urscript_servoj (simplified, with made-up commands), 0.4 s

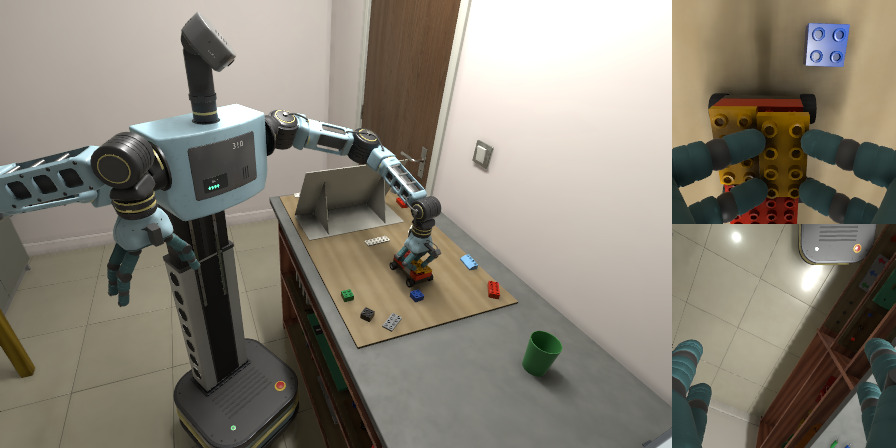R joints 153 80 -128 124 -67 105 133, 350 -321 1253, 0 0 -100, 0 100 0, 112, tips 19 -66 131, 19 66 131, -19 66 131, -19 -66 131. L joints 67 58 -87 73 -97 71 -97, 511 401 938, 0 0 -100, -39 -92 0, 20, tips 19 18 108, 19 -19 108, -19 -18 108, -19 18 108. Torso joints 839. Base. Camera 919 -519 1702, -53 66 -53, 76 65 4
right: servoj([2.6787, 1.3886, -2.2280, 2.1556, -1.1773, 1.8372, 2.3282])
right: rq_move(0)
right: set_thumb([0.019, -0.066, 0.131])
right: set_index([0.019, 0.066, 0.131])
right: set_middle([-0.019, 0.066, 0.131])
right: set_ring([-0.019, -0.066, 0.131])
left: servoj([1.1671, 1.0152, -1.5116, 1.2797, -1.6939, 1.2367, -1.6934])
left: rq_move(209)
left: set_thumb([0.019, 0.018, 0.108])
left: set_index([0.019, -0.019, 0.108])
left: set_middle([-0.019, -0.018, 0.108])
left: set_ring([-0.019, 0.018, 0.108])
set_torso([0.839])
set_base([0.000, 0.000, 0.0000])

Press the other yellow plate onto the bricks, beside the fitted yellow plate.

left: servoj([1.1579, 1.0055, -1.5136, 1.2606, -1.6934, 1.2248, -1.7126])
left: rq_move(243)
left: set_thumb([0.019, 0.015, 0.106])
left: set_index([0.019, -0.017, 0.107])
left: set_middle([-0.019, -0.015, 0.107])
left: set_ring([-0.019, 0.015, 0.107])
set_base([0.000, 0.000, 0.0001])
